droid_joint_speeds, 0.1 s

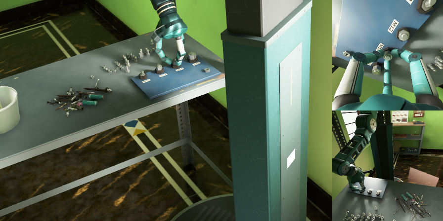R joints 39 26 42 -9 -107 -13, 334 -232 737, 0 0 -100, 90 -43 0, 20, tips 0 -17 152, 16 9 152, -16 9 152. Torso joints 753. Base. Camera -648 1034 1566, 54 -65 -54, -81 -57 -12

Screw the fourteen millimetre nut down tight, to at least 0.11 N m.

[-0.16, -0.12, 0.22, -0.51, 0.03, -0.75, 0.87, 0.000, 0.000, 0.000, 0.013, 0.012, -0.009, -0.022, 0.001, 0.002, 0.000, 0.000, 0.000, 0.00]
